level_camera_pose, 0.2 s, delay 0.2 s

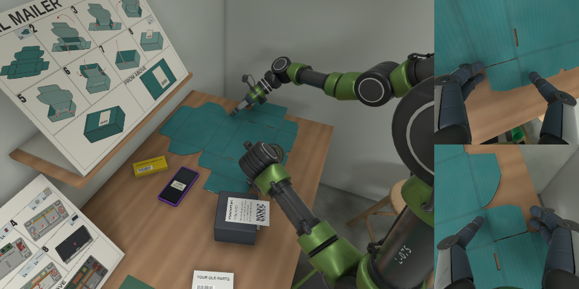R 85 713 945, -48 81 32, 60 4 80, 77, tips 0 -48 146, 12 47 147, -12 47 147. L 138 707 588, -1 94 33, 68 -23 70, 77, tips 0 47 146, 12 -46 147, -12 -46 147. Camera 740, -1 70 71, 100 1 0
R521678486452581532560504580077t500500500i500500500m500500500 L535677397499594533568477570077t500500500i500500500m500500500

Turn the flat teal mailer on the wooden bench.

R521680486452581533561504579078 L535679397498594533568477570077
